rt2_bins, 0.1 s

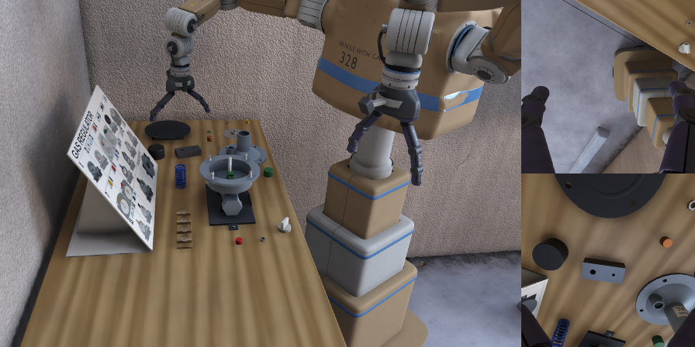R 355 -515 107, 0 -2 -100, -99 12 0, 126, tips 0 -97 129, 0 97 132. L 398 293 321, 0 0 -100, 0 -100 0, 126, tips 0 75 146, 0 -74 147. Base. Camera 1066 726 714, -57 -66 -49, -78 63 5

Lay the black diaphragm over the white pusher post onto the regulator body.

0 126 107 122 129 128 95 0 128 128 128 128 128 128 128 128 128 128 128 128 0 128 128 128 128 128 128 128 128 128
